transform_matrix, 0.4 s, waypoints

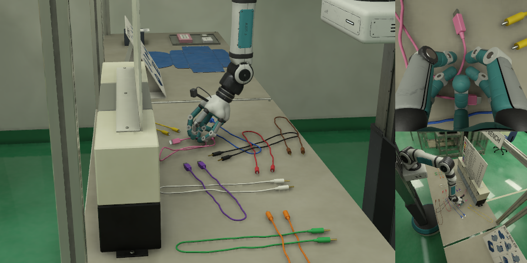R 501 -248 16, 55 10 -83, -56 -70 -45, 25, tips 0 -24 147, 23 -7 146, 9 13 145, 13 -17 93, -15 -4 145. Base. Camera 724 1569 716, -11 -93 -35, -99 12 0
matrix: 0.623 -0.555 0.551 0.501 -0.710 -0.697 0.099 -0.248 0.329 -0.453 -0.828 0.016; gripper: 0.025; thumb: 0.000 -0.024 0.147; index: 0.023 -0.007 0.146; middle: 0.009 0.013 0.145; ring: 0.013 -0.017 0.093; little: -0.015 -0.004 0.145
base: 0.000 0.000 0.000

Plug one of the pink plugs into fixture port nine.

matrix: 0.623 -0.556 0.551 0.501 -0.710 -0.697 0.100 -0.248 0.328 -0.453 -0.829 0.015; gripper: 0.036; index: 0.024 -0.007 0.147; middle: 0.019 0.026 0.150; ring: 0.013 -0.017 0.094; little: -0.027 -0.010 0.150
